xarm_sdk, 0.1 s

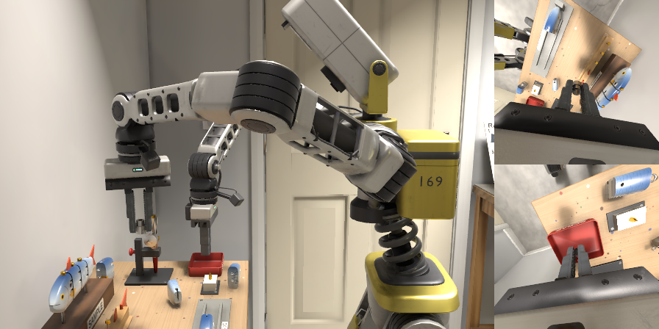R 420 -66 913, 0 0 -100, 0 100 0, 7. L 477 248 1076, 0 0 -100, 94 35 0, 17. Base. Camera 189 1106 1360, 11 -98 -19, -99 -11 -1
right.set_servo_cartesian([420.3, -66.3, 913.0, -180.0, -0.1, -179.9])
right.set_gripper_position(54)
left.set_servo_cartesian([477.2, 247.7, 1075.7, -179.9, 0.3, 110.4])
left.set_gripper_position(128)
base.move(0.0, 0.0, 0.0)

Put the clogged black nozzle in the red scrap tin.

right.set_servo_cartesian([420.3, -66.3, 906.0, -180.0, -0.1, -179.9])
right.set_gripper_position(0)
left.set_servo_cartesian([477.2, 247.7, 1075.9, -179.9, 0.3, 110.4])
left.set_gripper_position(0)
